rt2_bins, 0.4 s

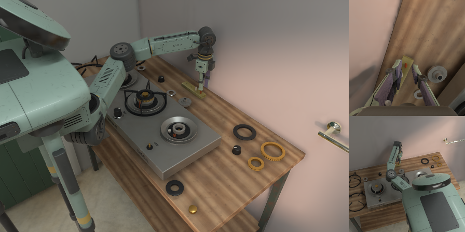R 835 60 71, 0 0 -100, -92 -39 0, 25. Base. Camera 25 -737 840, 47 59 -65, 79 -62 1

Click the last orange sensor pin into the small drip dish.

0 130 129 110 128 128 128 201 128 128 128
